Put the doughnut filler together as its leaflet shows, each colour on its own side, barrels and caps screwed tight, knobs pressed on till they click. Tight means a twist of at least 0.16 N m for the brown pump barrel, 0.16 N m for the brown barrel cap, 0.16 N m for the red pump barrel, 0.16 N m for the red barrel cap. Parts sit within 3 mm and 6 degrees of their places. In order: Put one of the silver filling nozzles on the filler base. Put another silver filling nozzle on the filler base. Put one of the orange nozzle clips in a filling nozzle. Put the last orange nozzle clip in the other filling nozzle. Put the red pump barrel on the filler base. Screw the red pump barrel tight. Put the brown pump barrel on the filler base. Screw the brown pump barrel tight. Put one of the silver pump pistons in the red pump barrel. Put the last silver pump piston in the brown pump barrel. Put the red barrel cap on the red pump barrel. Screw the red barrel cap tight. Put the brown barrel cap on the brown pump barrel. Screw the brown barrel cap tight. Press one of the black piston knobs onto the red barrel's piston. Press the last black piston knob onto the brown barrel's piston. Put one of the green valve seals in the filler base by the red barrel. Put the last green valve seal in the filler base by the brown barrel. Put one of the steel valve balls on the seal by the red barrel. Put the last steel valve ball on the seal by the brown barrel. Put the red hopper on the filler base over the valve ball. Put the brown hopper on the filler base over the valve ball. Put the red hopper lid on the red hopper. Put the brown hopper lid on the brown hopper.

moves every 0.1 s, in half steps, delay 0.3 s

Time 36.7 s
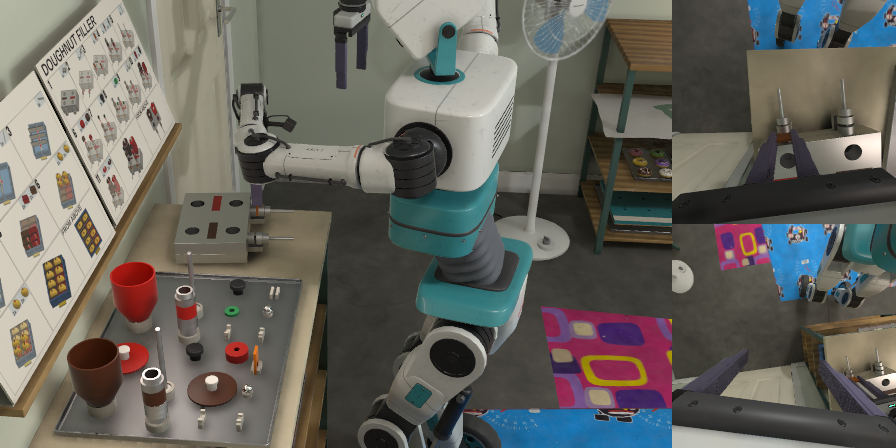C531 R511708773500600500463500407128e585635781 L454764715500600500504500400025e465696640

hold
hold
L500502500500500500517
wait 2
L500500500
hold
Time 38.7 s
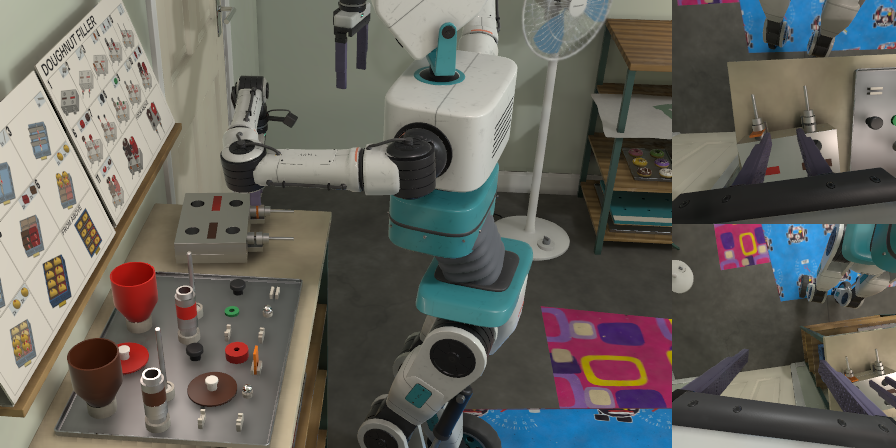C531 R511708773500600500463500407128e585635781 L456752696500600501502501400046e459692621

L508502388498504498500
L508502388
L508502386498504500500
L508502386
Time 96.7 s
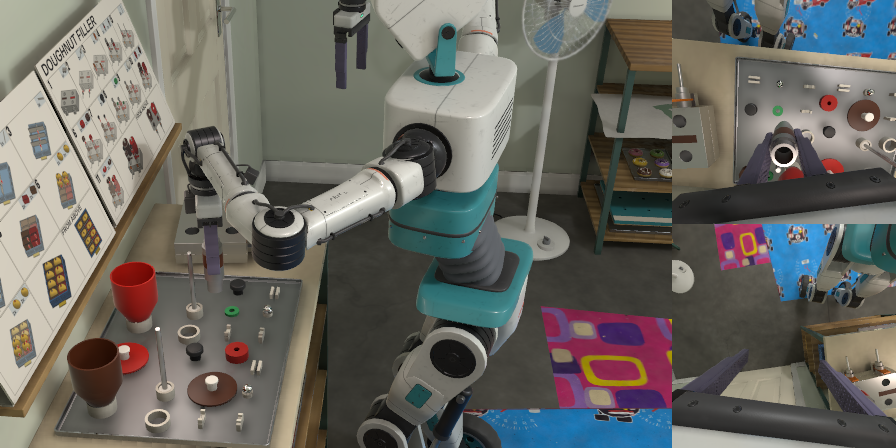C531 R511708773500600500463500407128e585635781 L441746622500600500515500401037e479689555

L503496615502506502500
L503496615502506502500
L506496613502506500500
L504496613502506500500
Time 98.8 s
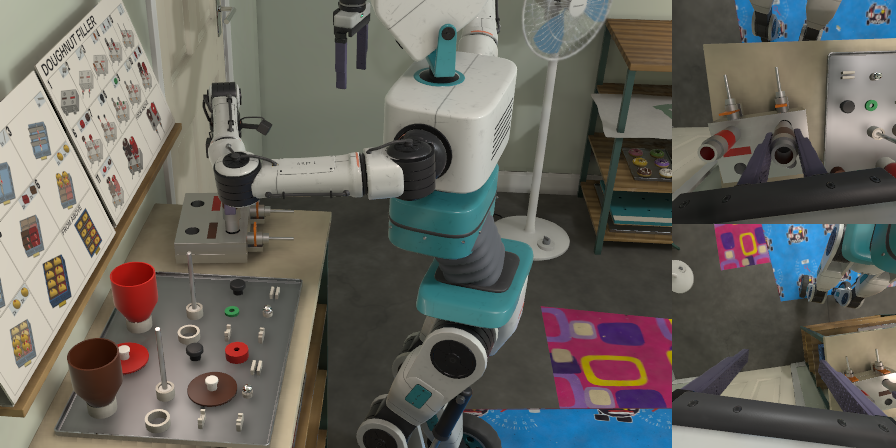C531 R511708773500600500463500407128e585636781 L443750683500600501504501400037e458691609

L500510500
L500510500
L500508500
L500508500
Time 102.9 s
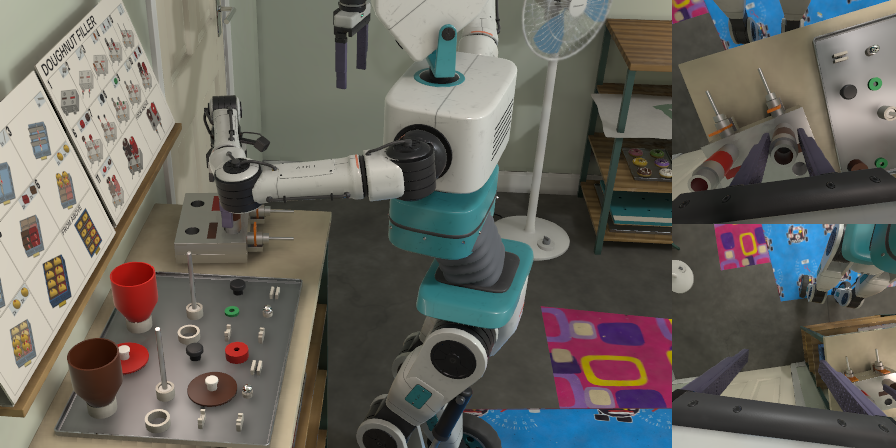C531 R511708773500600500463500407128e585636781 L443757683500600500490500400049e458694609

L500500500500400498500
L500500500500406498500
L500500500500442500500e500500498
hold
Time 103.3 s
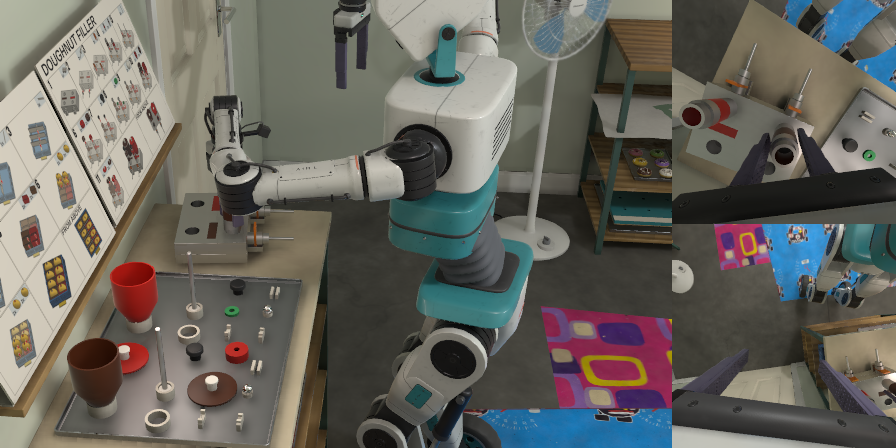C531 R511708773500600500463500407128e585636781 L443757683500600501571501429049e458696609

L500500500500498500500
L500500500500500500460
L500500500500500500460
L500500500500500500460
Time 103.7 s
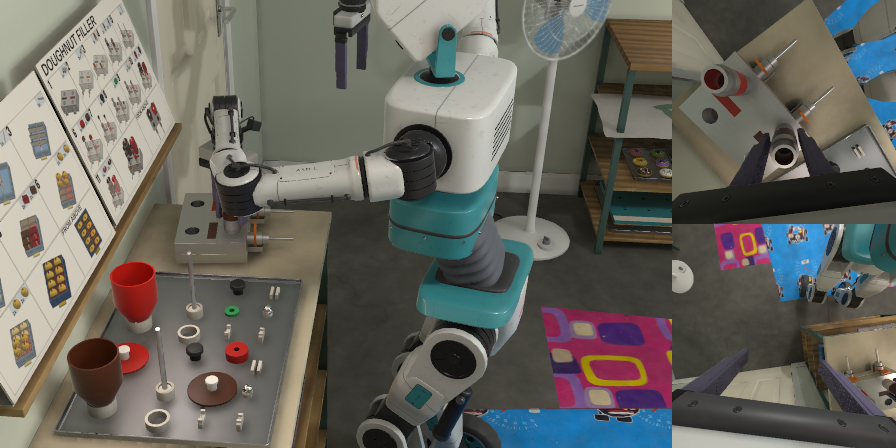C531 R511708773500600500463500407128e585636781 L443757683500600500587501450049e458696609

hold
L500500500502500500490
L500500500502500500490
L500500500500500500490
hold
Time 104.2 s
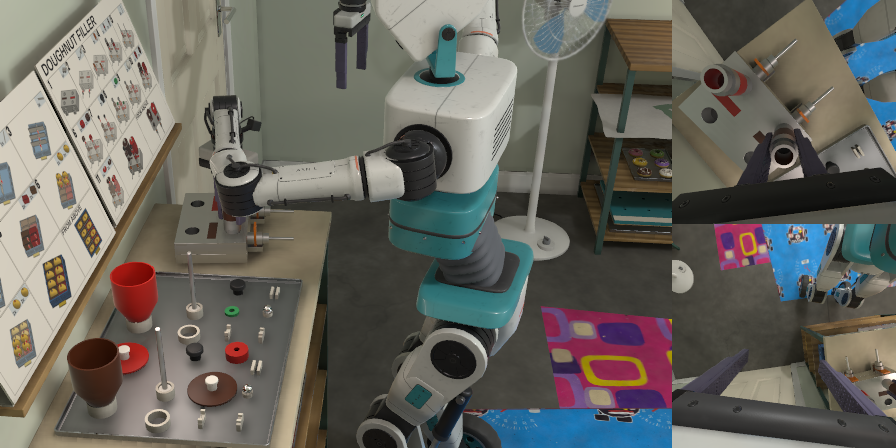C531 R511708773500600500463500407128e585636781 L443757683500600500587501450038e458696610

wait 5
L500500500500544500500
L500500500500588500500
L498500500500600502500
L498500500500602502500e498486498
L498500500500602502500
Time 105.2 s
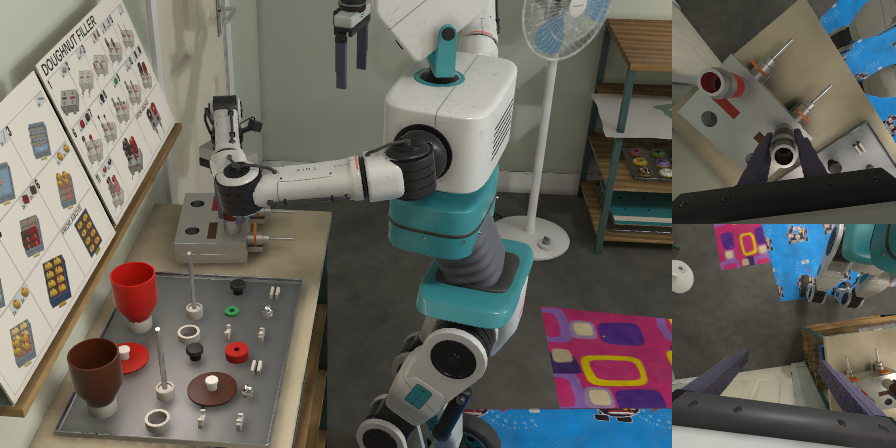C531 R511708773500600500463500407128e585636781 L443757683500600500572500431038e458696609

L498500502500602502500
L498500502500602502500
L498500502500600502500
L498500502500600502500e500494498
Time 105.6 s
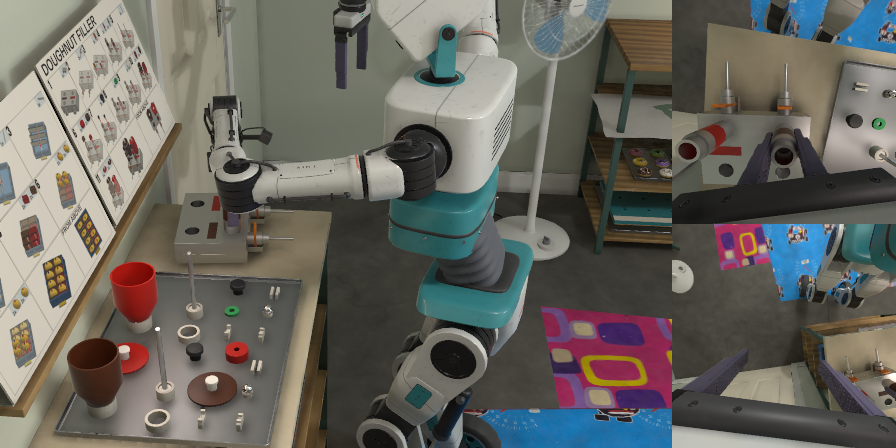C531 R511708773500600500463500407128e585636781 L443757683500600500503500400038e458694609

L498500502502602502500
L498500502502602502500
L498500502500602502500e498490500
L500500502500602502500
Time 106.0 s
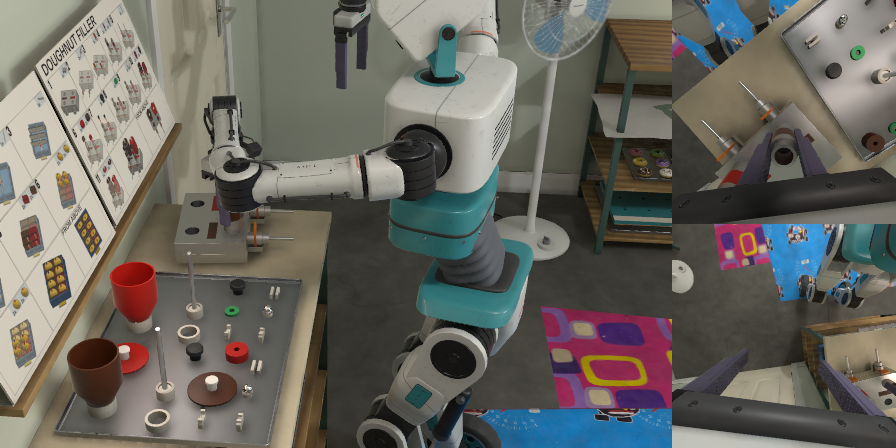C531 R511708773500600500463500407128e585636781 L443757683500600500439500421038e458694609

L500500502502602502500
L500500502502602502500
L500500502502594502514e500494496
L500500502502558502512
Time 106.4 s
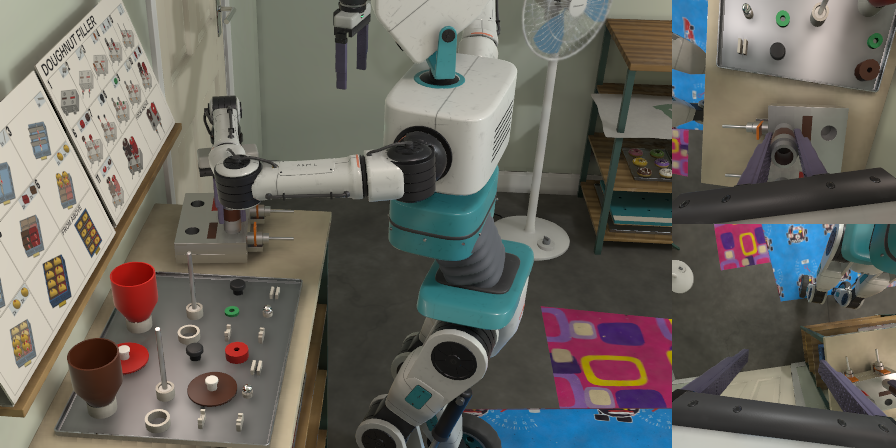C531 R511708773500600500463500407128e586637780 L443757683500600500401500488037e458692609

hold
hold
L500500502502500502500
hold
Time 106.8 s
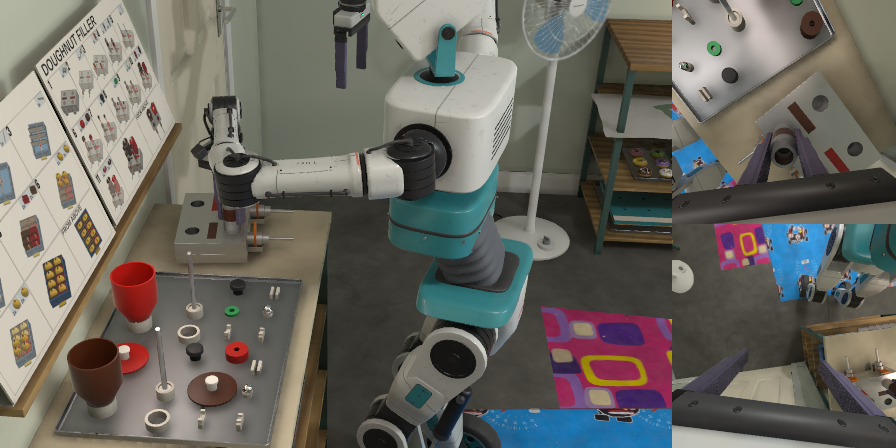C531 R511708773500600500463500407128e585636781 L443757683500600500414500550037e458692609

L500500498500492500500
L500500498500456500500
L500500500500418500500
L500500500500402498500
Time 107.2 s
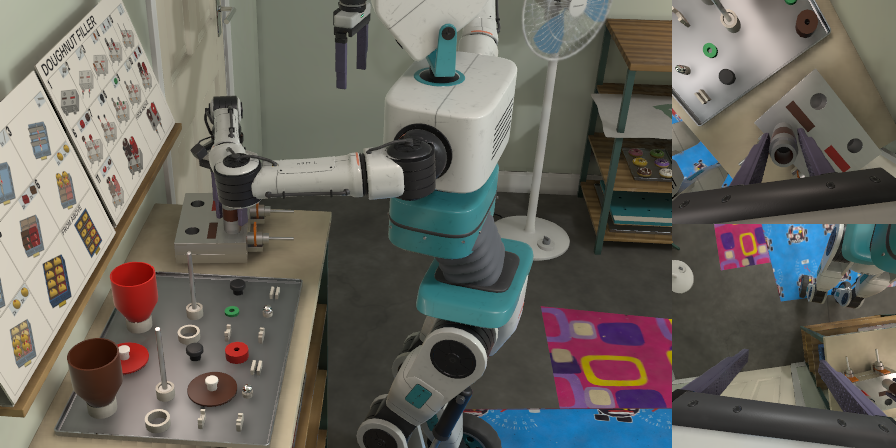C531 R511708773500600500463500407128e585636781 L443757683499600501414499551049e458692609

L500500500500400498500e500500500
L500500500500398500500
L498500500500398500500
L500500500500400498500
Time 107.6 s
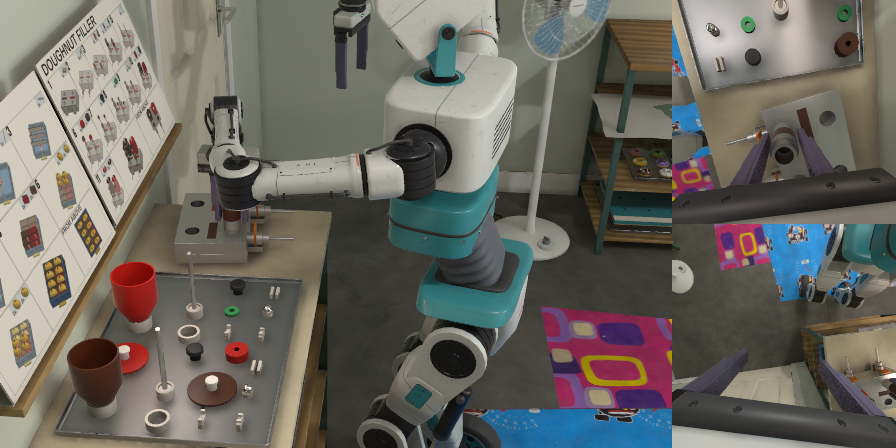C531 R511708773500600500463500407128e585636781 L443757683500600501400500500049e458693609

L500500500500398498500e500500502
L500500500500398500500
L500500500500400500500
L502500500502400500500
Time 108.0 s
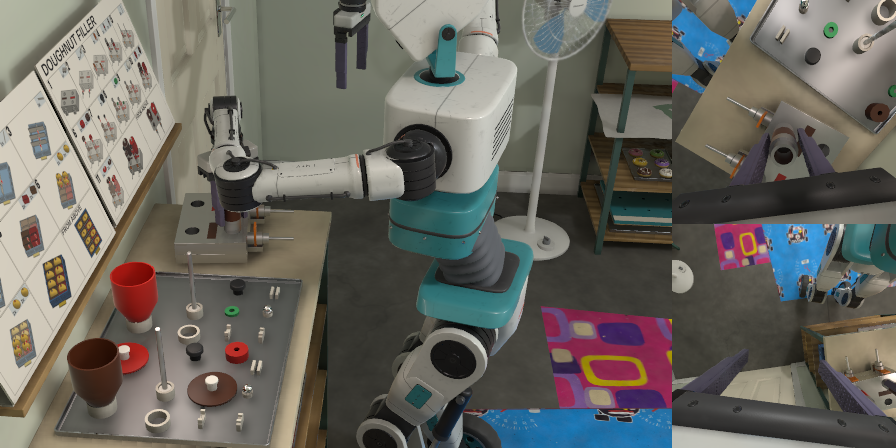C531 R511708773500600500463500407128e585636781 L443757683500600501436500423049e458693609

L500500500502398500500
L498500500500398498500e500500502
L500502500500398498500
L500500500500398500500
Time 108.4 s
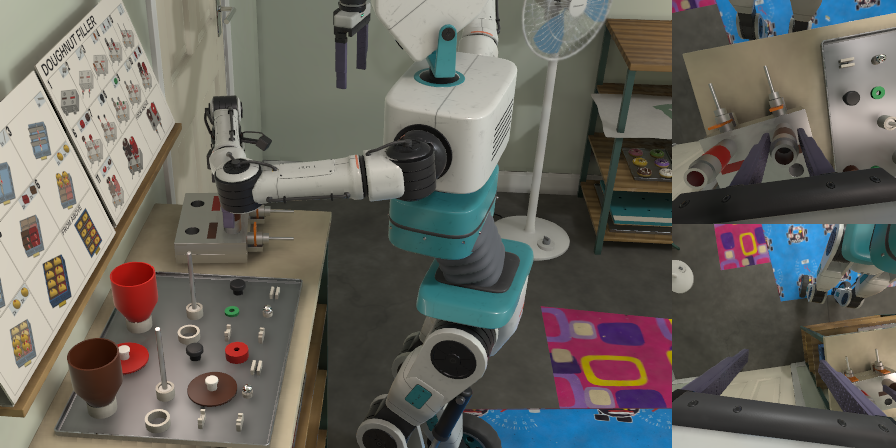C531 R511708773500600500463500407128e585636781 L443757683499600501499501400049e458695609

L500500500500406500500
L500500500500444500500
L500500500502482500500
hold
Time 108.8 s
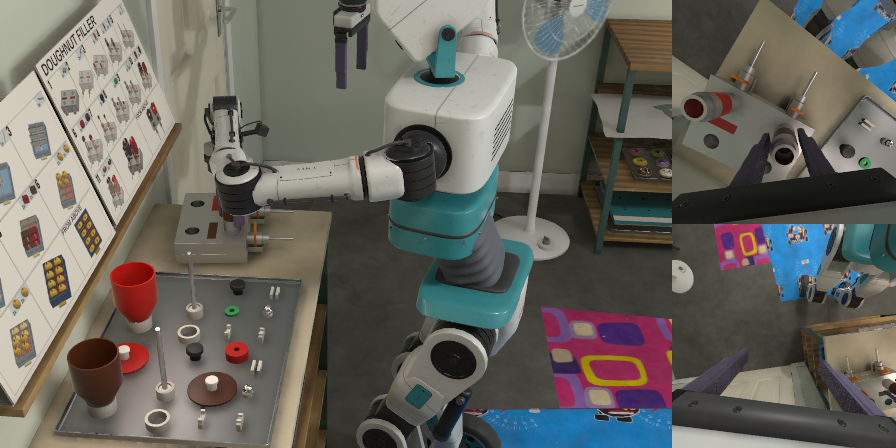C531 R511708773500600500463500407128e585636781 L443757683499600500571501429049e458696609

L500500500500500500460
L500500500500500500460
L500500500500500500460
hold
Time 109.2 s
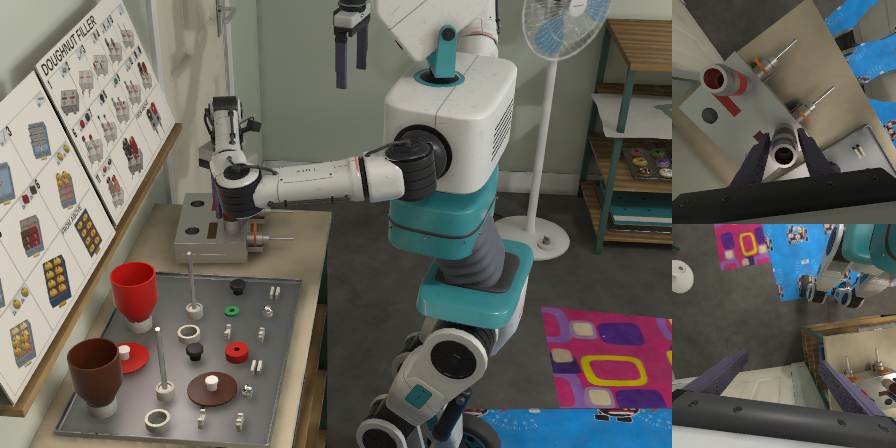C531 R511708773500600500463500407128e585636781 L443757683499600501586501450049e458697609

L500500502500500500462
hold
hold
hold
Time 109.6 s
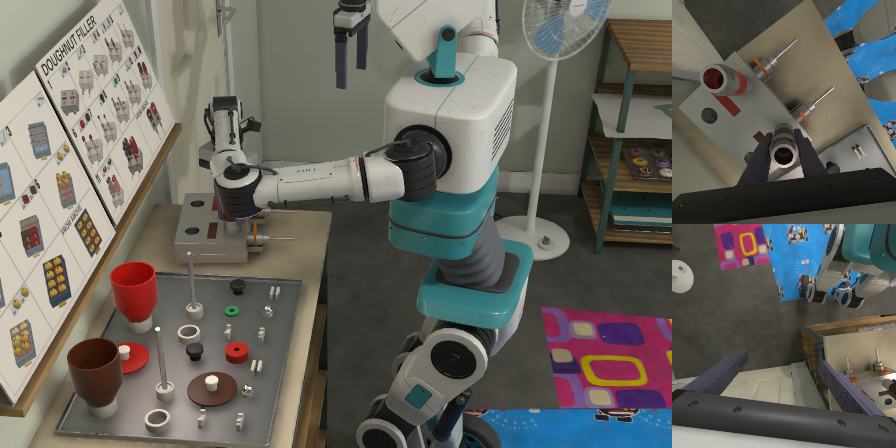C531 R511708773500600500463500407128e585636781 L443757683500600501586501450038e458697609

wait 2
L500500502500544500500
L500500502500588502500e498486500
L500500502500600502500
L500500502500602502500
L500500502500604502500
L500500502500602502500
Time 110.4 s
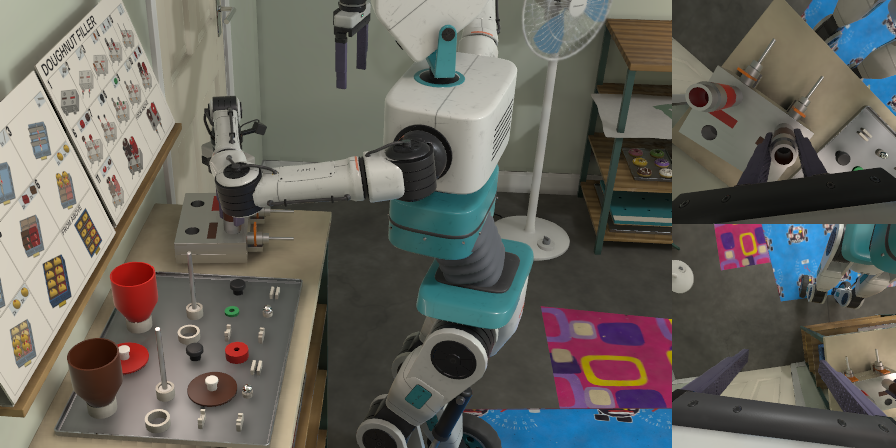C531 R511708773500600500463500407128e585636781 L443757683500600501566501424037e458695609

L500500502500602502500e500492496
L500500502502604502500
L500500502502602502500
L500500502502600502500
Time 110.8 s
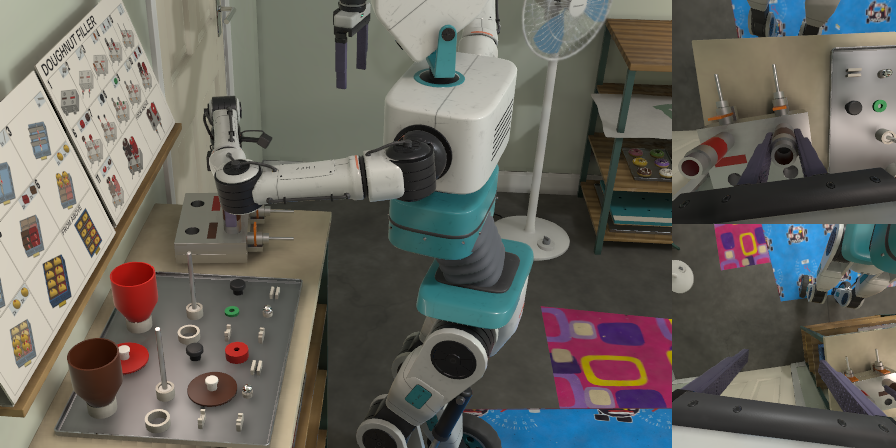C531 R511708773500600500463500407128e585636781 L443758683500600500494500400037e458695609

L500500502502602502500e498490496
L500500502502602502500
L500500502502602502500
L500500502502602502500
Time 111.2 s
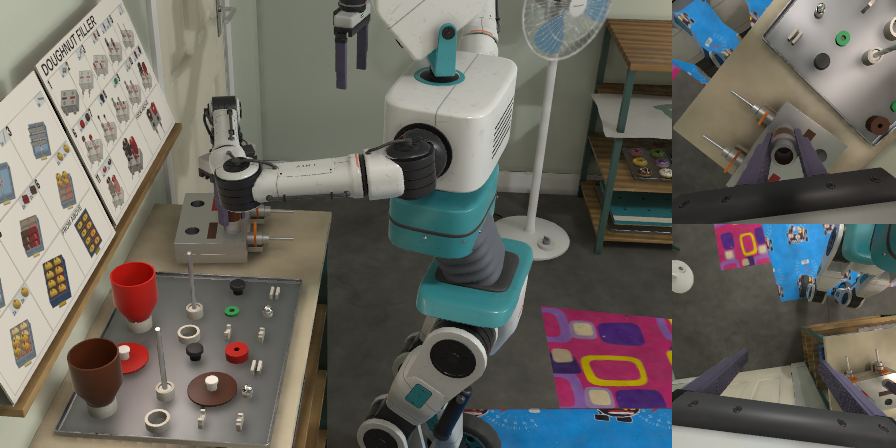C531 R511708773500600500463500407128e585636781 L443758683500600500418500442037e458693609

L500500502502600502500
L500500502502594502514e500494496
L500500502502558502512
L500500502502520502500
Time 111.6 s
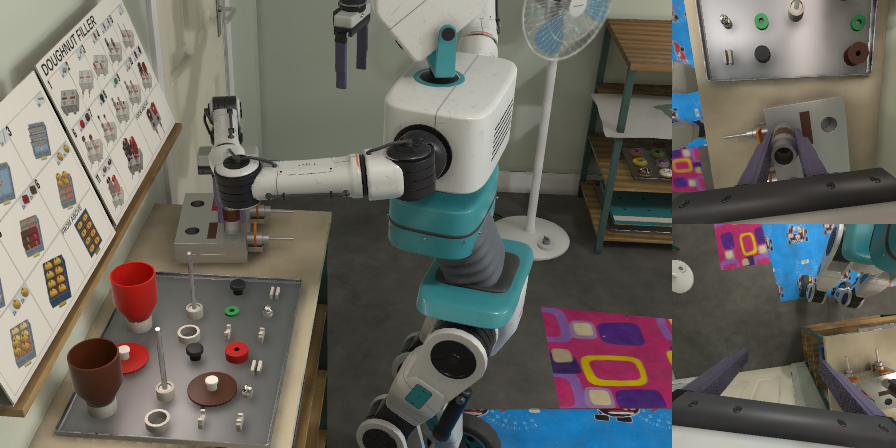C531 R511708773500600500463500407128e585636781 L443758683500600500400500507037e458692609

hold
hold
L498500498
L498500498500492500500
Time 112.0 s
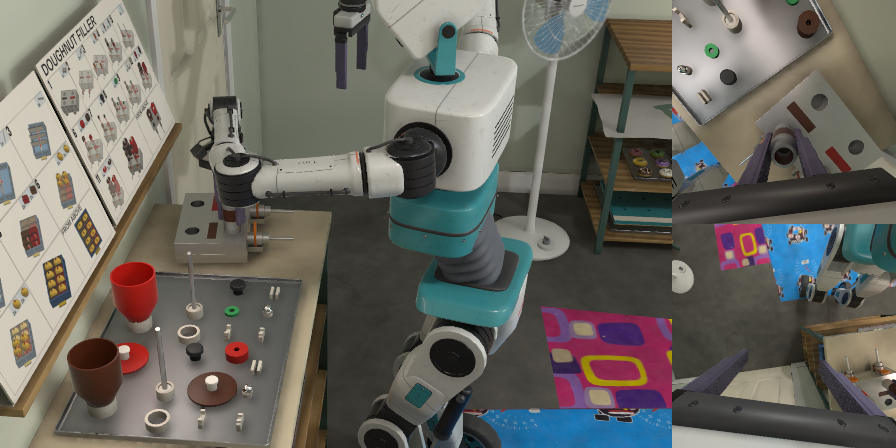C531 R511708773500600500463500407128e585635781 L443758683500600500414500551037e458692609

L498500500500456500500
L500500500500418500500
L500500500500400498500e500502496
L500500500502398498500
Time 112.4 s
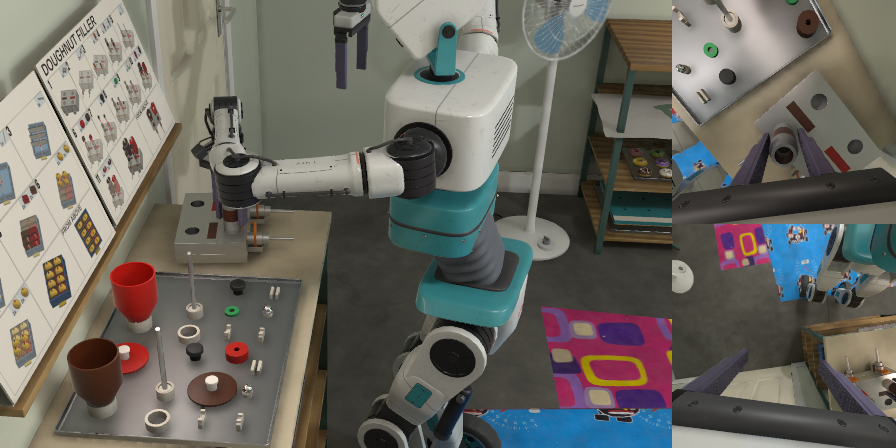C531 R511708773500600500463500407128e585635781 L443758683499600501410499544049e458692609

L500500498500398500500
L500500500500398500500e500500502
L500500502500400498500
L500500500500400498500
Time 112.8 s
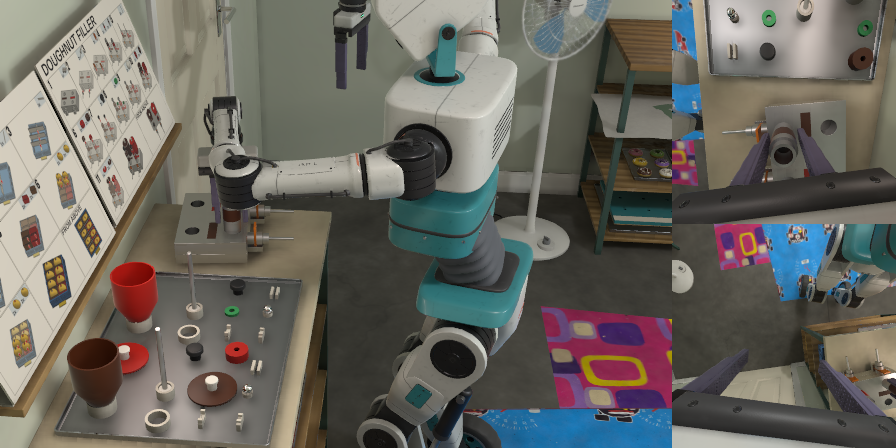C531 R511708773500600500463500407128e585636781 L443757683499600501404500471049e458693609

L500500498500398500500
L500500500500398500500
L500500500502400500500e500502498
L500500500502400500500
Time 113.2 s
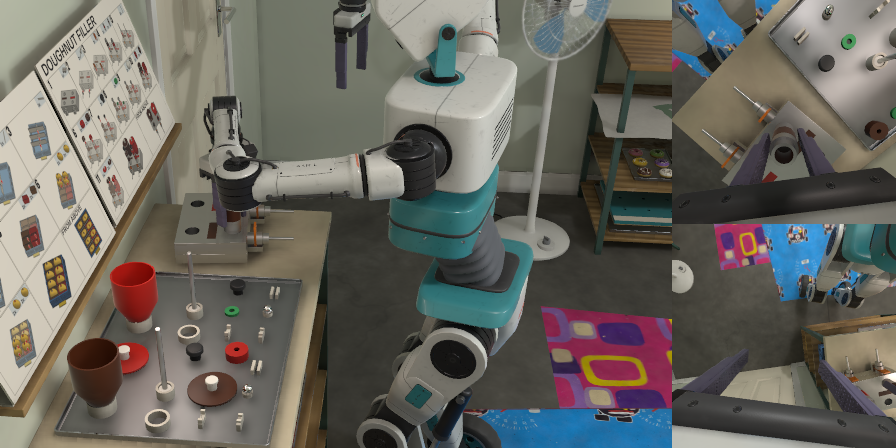C531 R511708773500600500463500407128e585636781 L443758683500600501444500417049e458694609

L500500500500398498500
L502500500500398498500e500502502
L500500500500398500500
L500500500502406500500
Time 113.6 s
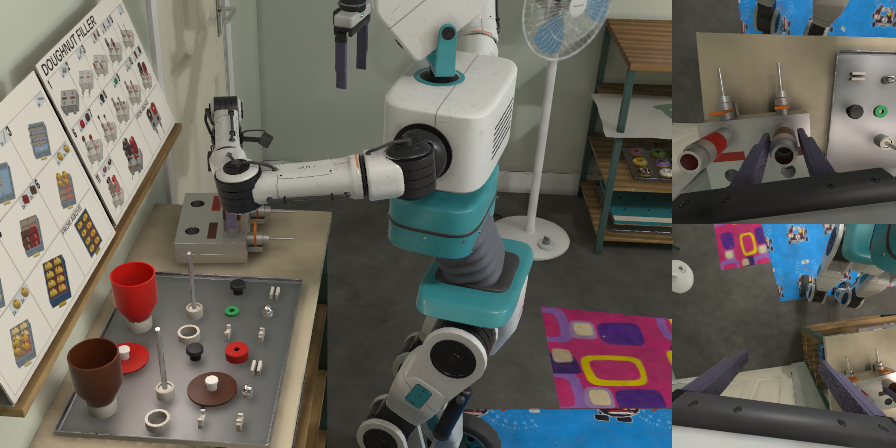C531 R511708773500600500463500407128e585636781 L443757683499600501519501402049e458695609

L500500500502442498500
hold
L500500500500498500500
L500500500500500500460
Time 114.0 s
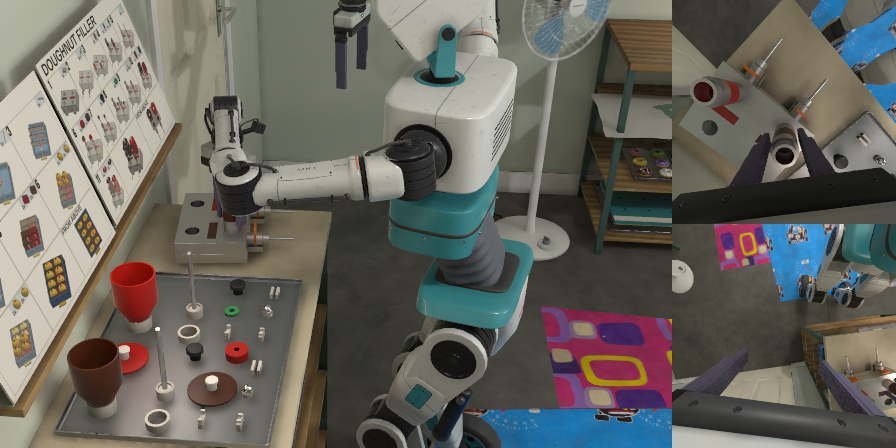C531 R511708773500600500463500407128e585636781 L443757683499600501582501443049e458696609

L500500500500500500460
L500500500500502500460
L500500500500502500460
L498500500500500502490
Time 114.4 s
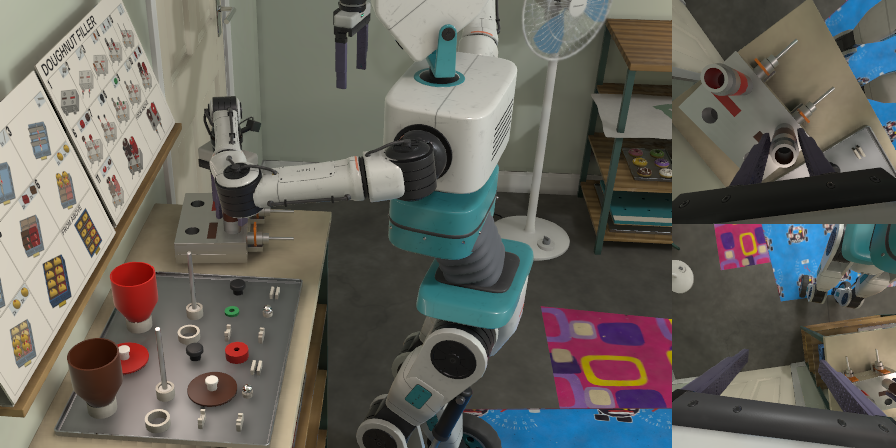C531 R511708773500600500463500407128e585636781 L443758683500600501587501450049e458696609

L500500500500500502490
L498500500500500502490
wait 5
L500500500500542502500
L500500500500586502500
L498500500500600502500e498486502
